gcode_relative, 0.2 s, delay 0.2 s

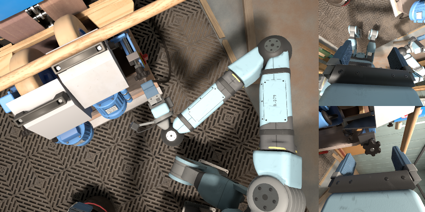R 467 -475 38, 71 -70 -1, 1 0 100, 94. L 505 -78 262, 0 0 -100, 0 -100 0, 94. Camera 402 -383 889, 1 -5 -100, -95 -31 0

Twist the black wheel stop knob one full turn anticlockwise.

T1 G91 G1 X-1.4 Y1.0 Z0.2
